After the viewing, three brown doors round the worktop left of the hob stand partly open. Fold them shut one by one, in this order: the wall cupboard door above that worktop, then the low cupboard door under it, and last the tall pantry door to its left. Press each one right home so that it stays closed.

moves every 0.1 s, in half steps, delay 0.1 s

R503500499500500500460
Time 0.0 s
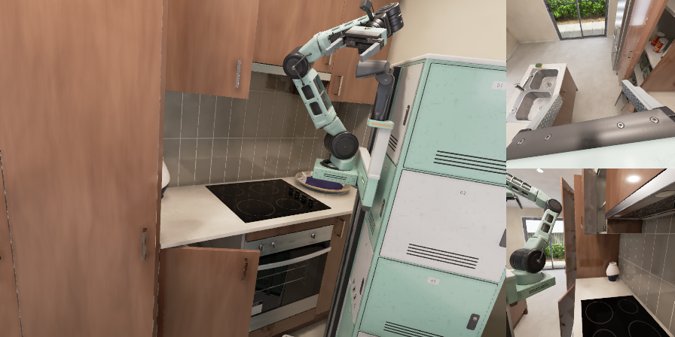C517 R561479491435557450434491575110e540484568

R490498498499504502460e503496512
R468498497498508506460e508490532
R442496499498514510460e518484555
R419496500496520514460e530476572
R400494505496524520460e543470582
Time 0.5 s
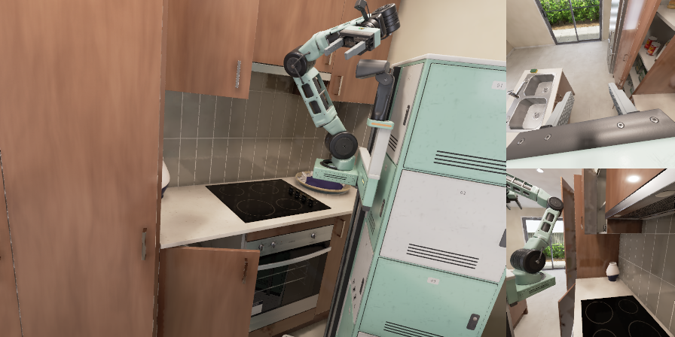C517 R553478491429553454440489579050e542482574

R384496511498526525465e537478570
R378498522498528530500
R380498531500526530500
R383500544504526532500
R387500556507524534500
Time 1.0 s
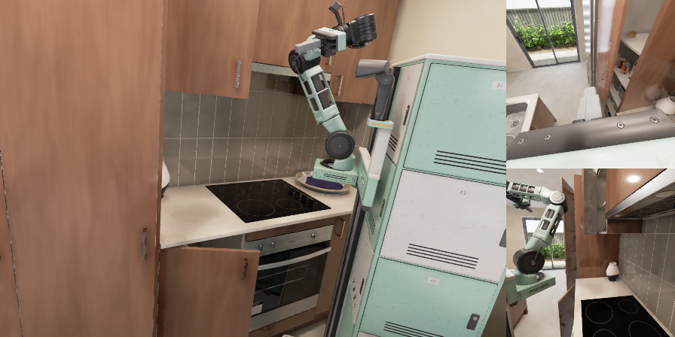C517 R524478496411534471463479591000e548478589

R393502567510524533500
R404502577513522531500
R413504587519522528500
R422502597522522525500
R429500605523522518500
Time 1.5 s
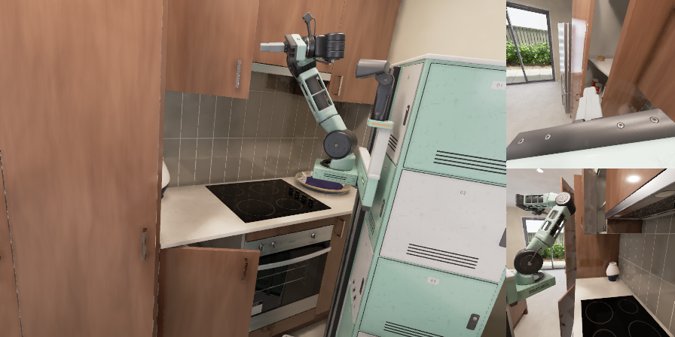C517 R499479515401512493489462592000e547482601

R441498607526520511500
R451496614527522503500
R461494616529522497500
R470490620529522488500
R478488617529522482500
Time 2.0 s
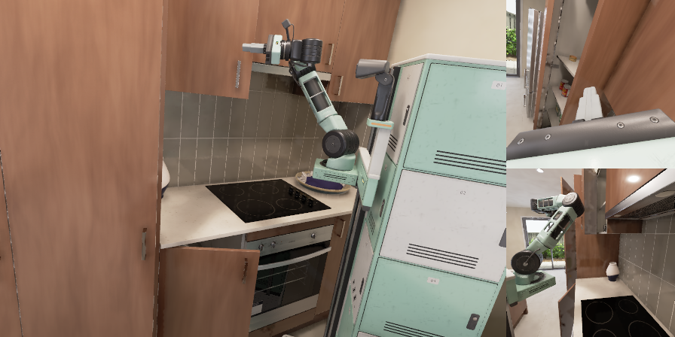C517 R485478543401506512507442581000e551486618

R486486614527522477500
R492486605526522474500
R497486599523520473500
R499486593521520470500e553482514
R502486592520520469500e559476505
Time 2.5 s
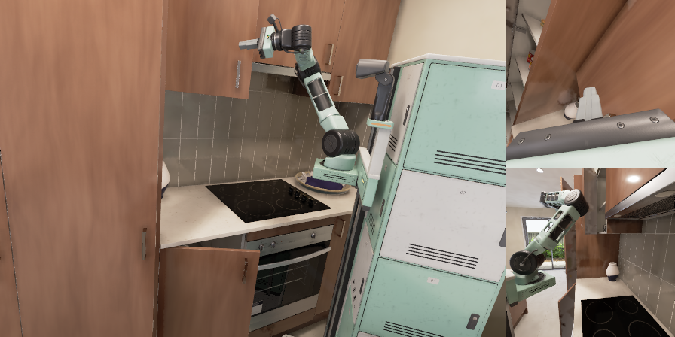C517 R482475571408521532505424565000e560487628

R504486588518518468500e553476499
R502490581513516469500e549476493
R502492572510516472500e537478490
R501494564506512481500e524492499
R496498559
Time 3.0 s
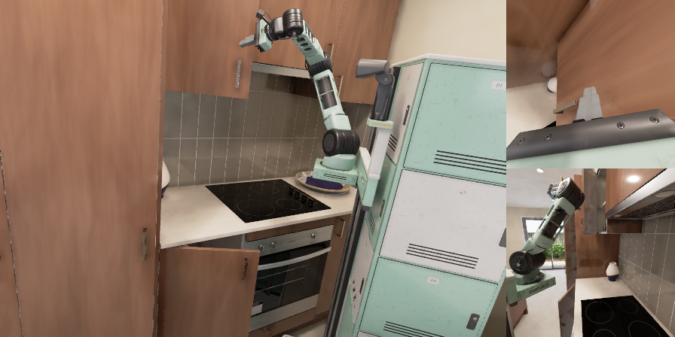C517 R482473592422539549493417555000e573481628

R496498561501502498500
R494498565500502500500
R492498570500504500500
R488500573
R484498574
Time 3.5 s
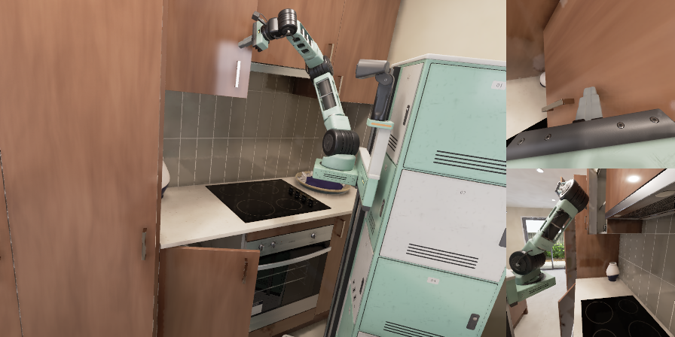C517 R480473608424541551492417555000e576485634

R481498575499504502500
R478498571
R477498569502504501500
R475500563
R478498552
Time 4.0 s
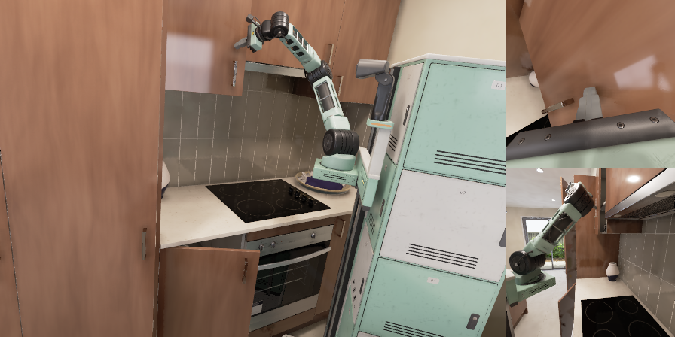C517 R474473627425540553494417555000e577490641

R480498542
R484496532500502500500
R485498526
R486498522
R491498516
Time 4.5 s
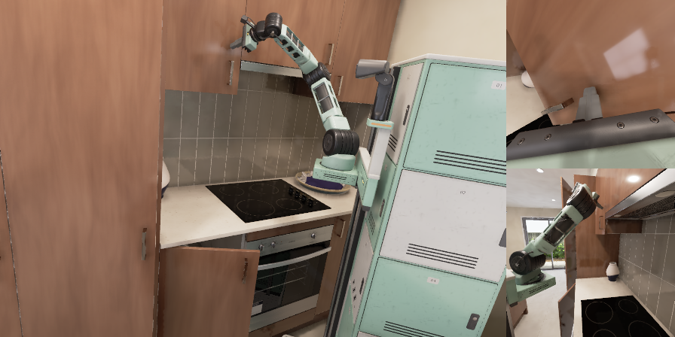C517 R469473636426541553494417555000e575493643

hold
hold
R507504490496500498500
R520514463492500494500
R531534433486498487500
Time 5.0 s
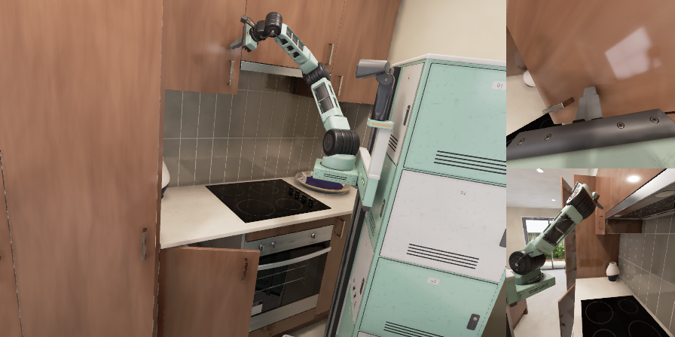C517 R470473636427543552493418557000e575493643

R536550422483498484500
R533570418477498482500e500494496
R530586419474498480500e504492495
R526598424473498477500e496502500
R522604429473498477500
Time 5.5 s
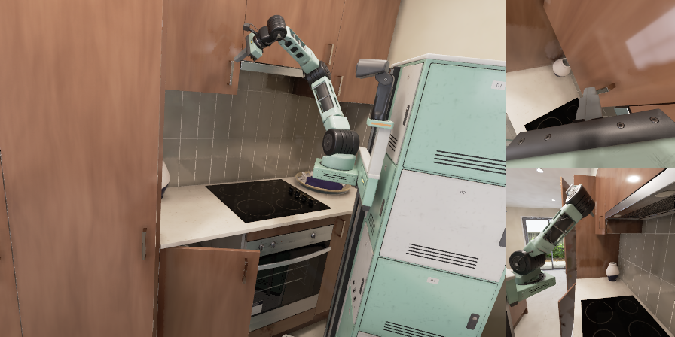C517 R477490617433562542481432570000e575491642

R518608432474500478500
R517608435476500481500
R516610437477500482500
R514610441477500482500
R512610442479500482500
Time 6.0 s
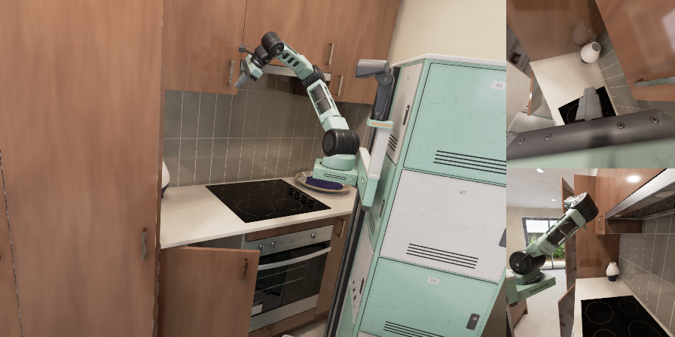C517 R481517602445579527471452583000e570496644

R511610444480500485500
R510610446484500487500e461540514
R511610448486502487500e459542511
R509610447488502488500
R509608449487502490500
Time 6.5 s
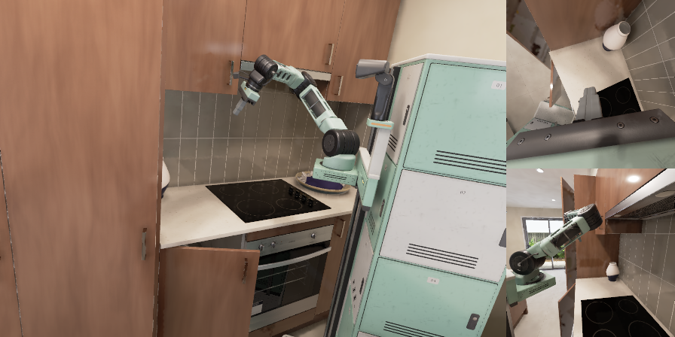C517 R483545589456588515467468589000e560505647

R509608449489502491500
R510610452491504492500e451540497
R510608452494504493500e447542492
R510610452493504495500
R510608452495504496500
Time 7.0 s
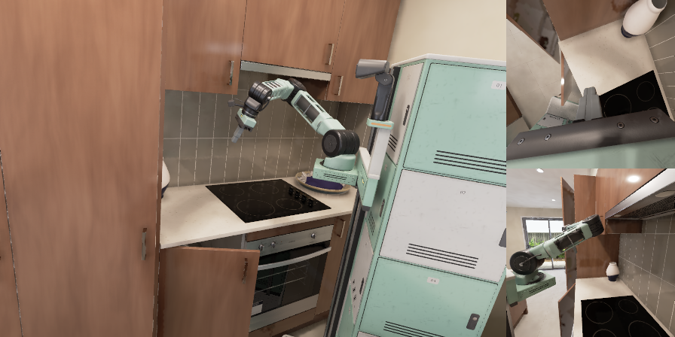C517 R485573577463592509468477592000e549514646

R509608454497504497500e442544477
R507608453500504496500e436550471
R509608454501504498500e436554466
R509610454503506499500e434556461
R508608456503506499500e435560455
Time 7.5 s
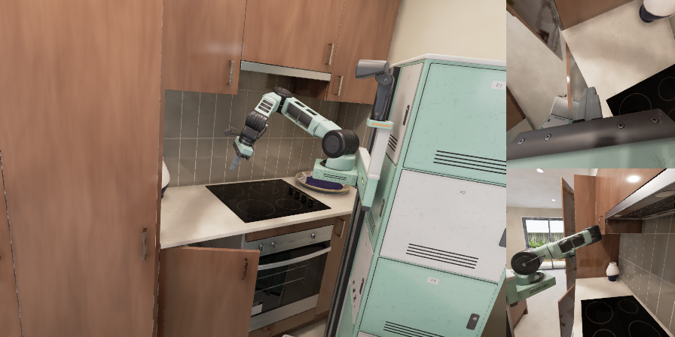C517 R487601566466593510471480593000e534526640

R508608456504506500500e435566448
R508608456506506501500e437568438
R510608456508508501500e440572433
R508608456510508502500e443574425
R510608456510508502500e449576422
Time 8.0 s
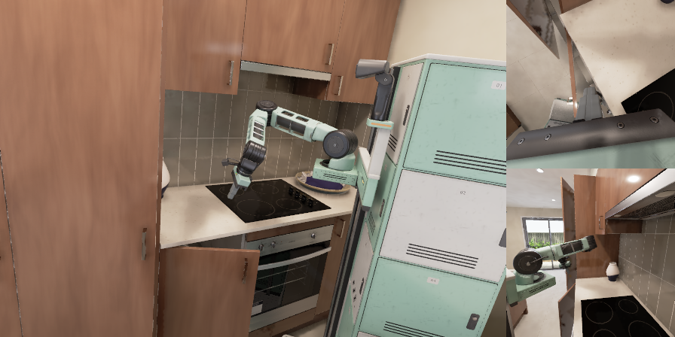C517 R488628555467593517476475594000e518542626

R510606456512508503500e456582420
R510606456514508504500
R511606459516508504500
R511606459517508505500
R511606459517508505500
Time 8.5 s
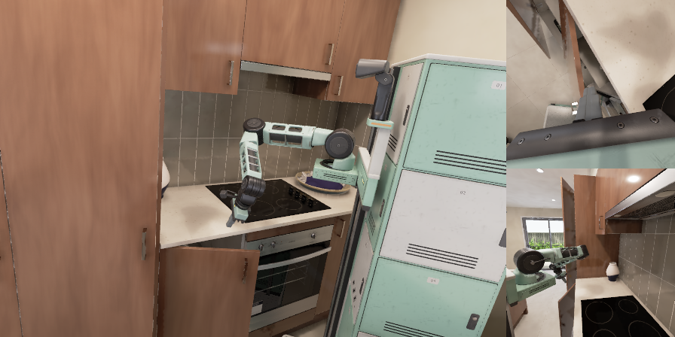C517 R490656545466589530484463592000e507562605

R510606461518510508500e496594398
R510608465520510509500
R511608470524510510500
R508606475527510509500
R507592490526510511500
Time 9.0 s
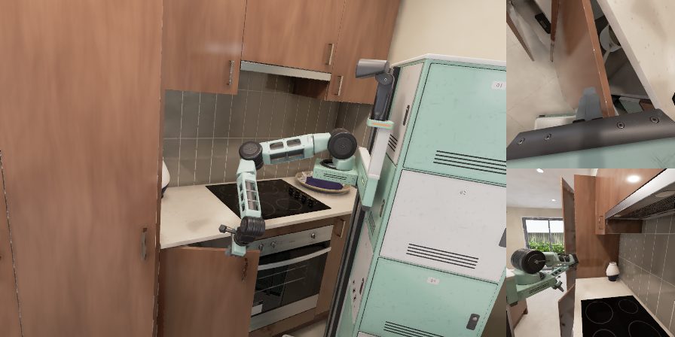C517 R492683536464580548494446584000e507584580

R504572510524510510500
R501540533516506509500
R497516549
R494502560
R495498563500500500500
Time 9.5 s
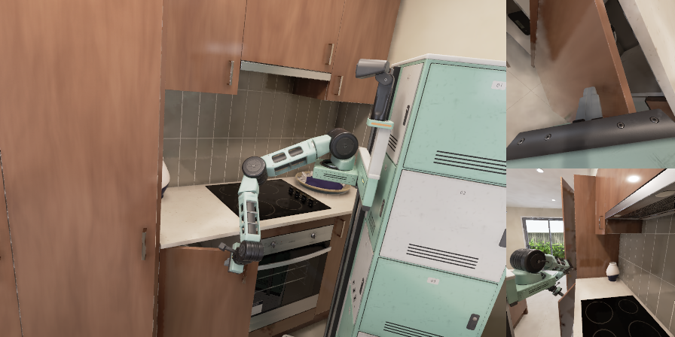C517 R492696543462570561503435576000e512597568

R491496572
R486496574
R481498575
R478498571
R479498560
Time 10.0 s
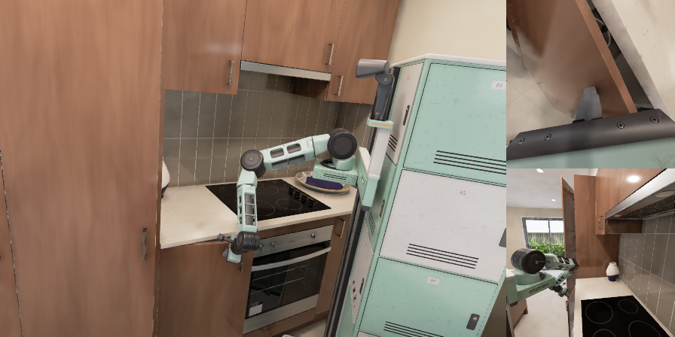C517 R488696560462570561503435576000e510594581

R480498552
R484498539
R484498532
R486498527
R488498523
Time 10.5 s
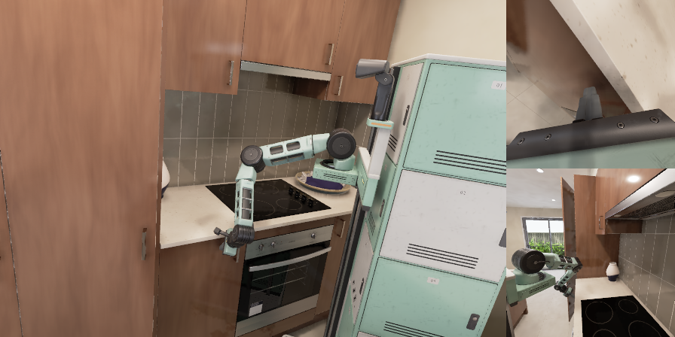C517 R483696572462569561503435576000e509591590

R494498515
hold
hold
R503494488498500499500
R511488459494496498500e499500493
R509478428487490495500
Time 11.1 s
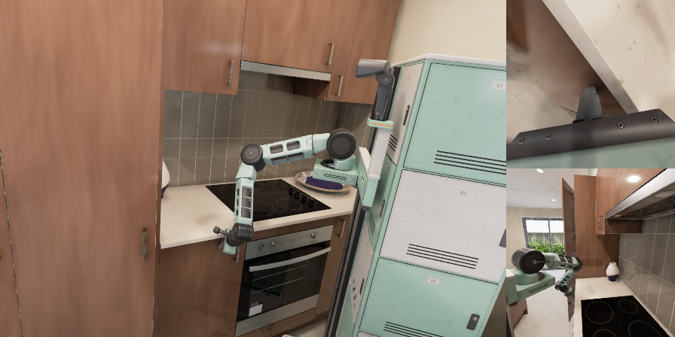C517 R483696572462571560502436577000e509589592

R498466412483486493500
R478450408480484491500
R465442404478482491500
R452436408479480493500
R447434410481480494500
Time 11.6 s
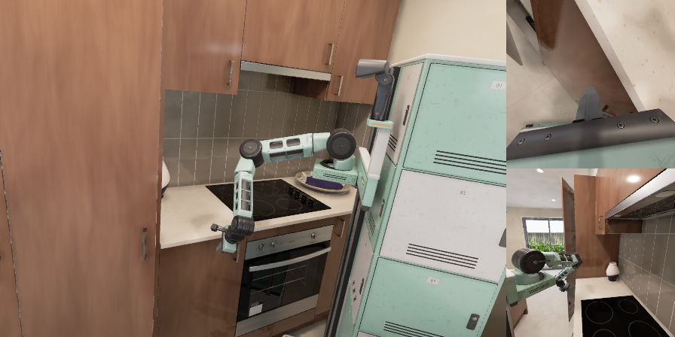C517 R480687552461581545489448584000e507583589

R446432414484480497500
R443432415486480498500
R444434417489480500500
R443430415492482503500
R447432414496482505500
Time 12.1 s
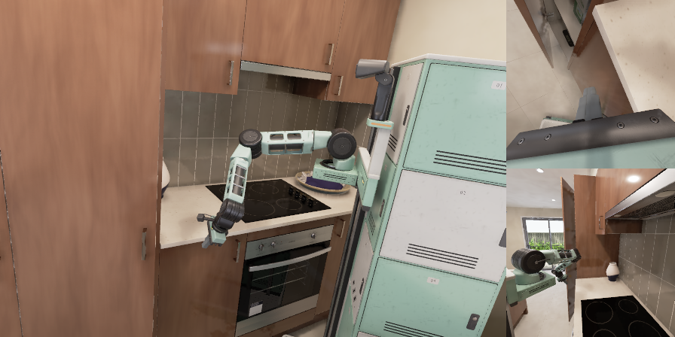C517 R466671531458587526472460587000e504571584

R447430414499484506500e498474449
R448432417503484508500
R446428418506486511500
R446428418510486513500
R444428422512486514500
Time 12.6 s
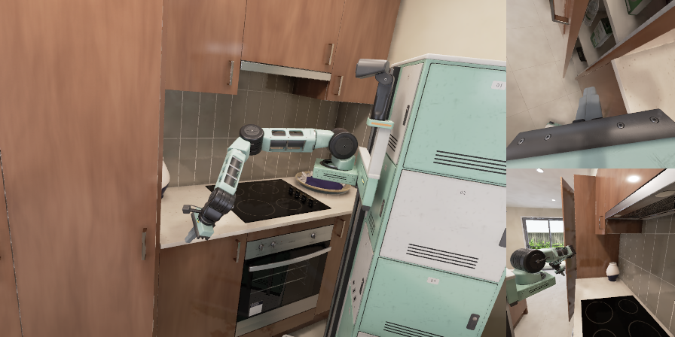C517 R452654510450584520462458582000e504564570

R440426422514486517500
R438426426516488518500
R437426429519490521500
R433426437523492523500
R432430449524492525500
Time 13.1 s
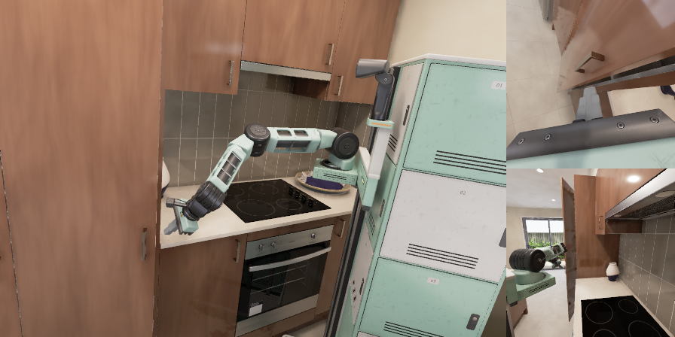C517 R437636491437574525461442572000e508560547

R436436462524494525500
R439444485525496524500
R446452503526496522500
R457466534521498518500
R473482554513500510500
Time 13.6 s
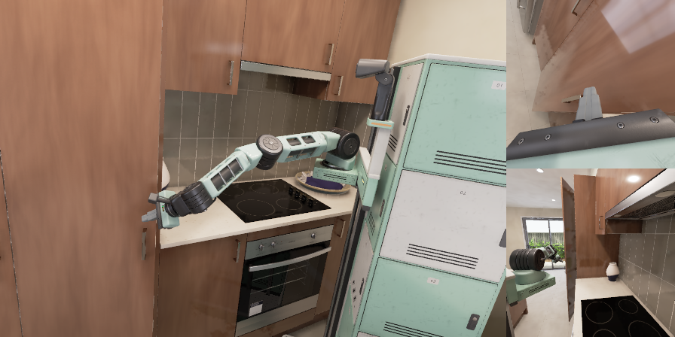C517 R421621483423554535471422556000e518566526

R482494566507502505500
R489498563502504501500
R488498564500506500500
R482498577500508500500
R479498580500508500500
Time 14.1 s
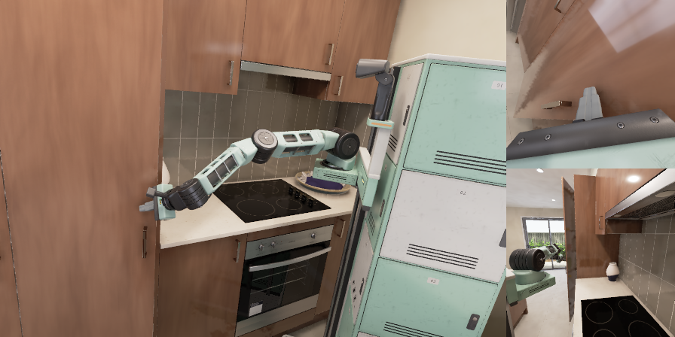C517 R416619497422548539475418551000e512562536

R478498578500508500500
R477498575500508500500
R477498569500508500500
R477496560
R480498548500504500500
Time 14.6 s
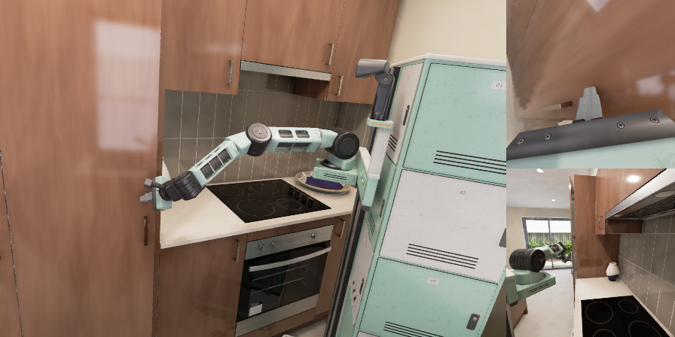C517 R410619516424548544478418553000e508559548

R482498538502504501500
R485498530
R488496528500502500500
R490496524
R494498515
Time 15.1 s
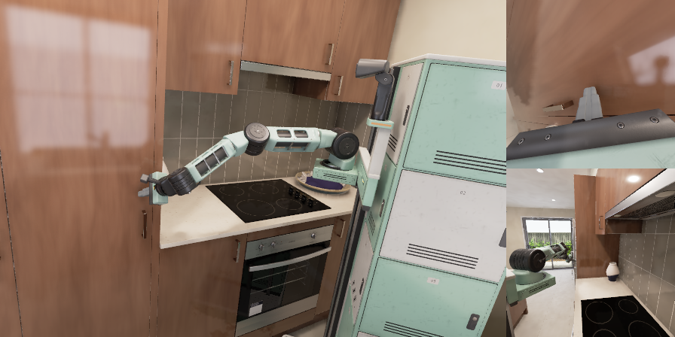C517 R405619526426548546480418553000e506559553

hold
hold
R512498492500500500500
R530500471497498497528
R554500451493496491500
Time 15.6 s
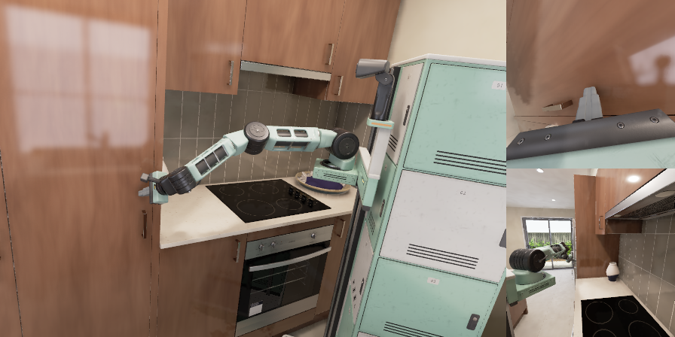C517 R406619525426549546479418554000e506559553

R568498448487494484540
R573498455483490478540e493456541
R571498465479488474540e491462557
R569498471478486471540e493462558
R565498475478486471534e495466557
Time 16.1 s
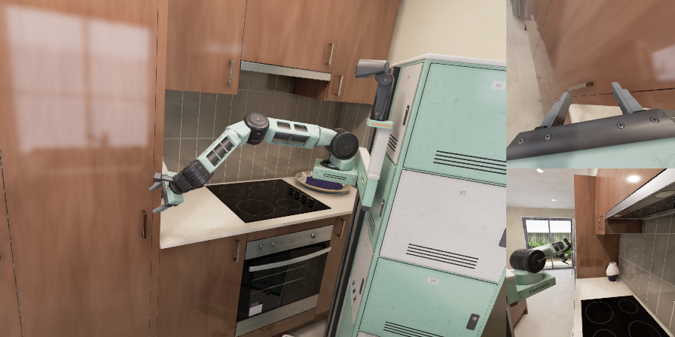C517 R422620514432566533462431561086e505550560

R562498481477486473500e497474564
R559500484475484472500
R558498486474484474500
R556498487476484475500
R552498490475486476500
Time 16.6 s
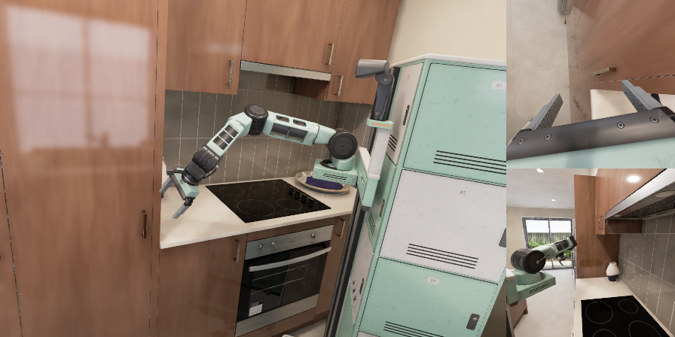C517 R436620510447584509440455567110e504544575

R547498492477486477500
R540500493481488483500
R533498494484490487500
R525498498489492491500
R516498498492496492500
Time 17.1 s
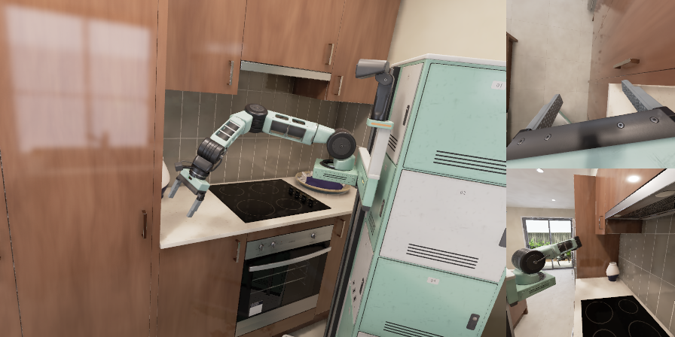C517 R446620508461591490428476565110e505544588

hold
hold
R503498499
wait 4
R505496498
hold
hold
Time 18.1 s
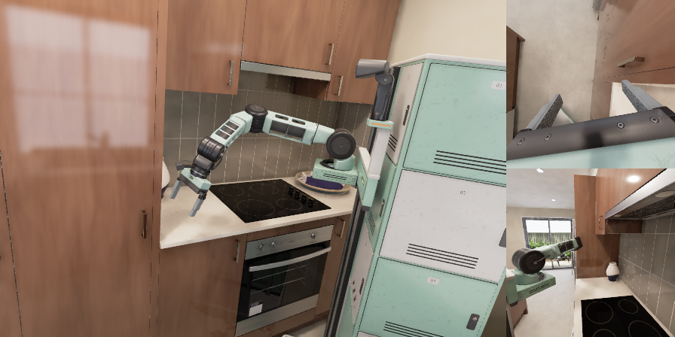C517 R447620508463592487427480565110e505545590

hold
hold
hold
hold
hold
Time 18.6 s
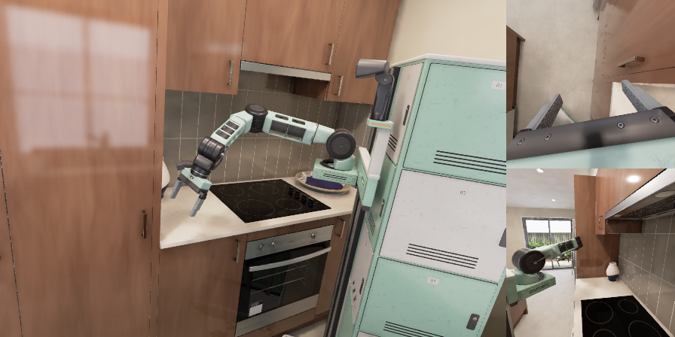C517 R447619508463592487427480565110e505545590

hold
hold
hold
hold
hold
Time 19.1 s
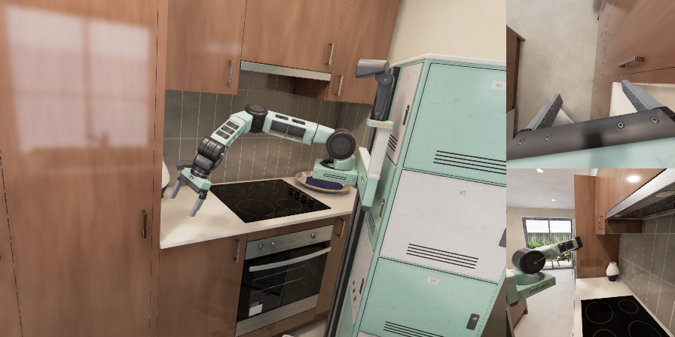C517 R447619508463592487427480565110e505545590

done
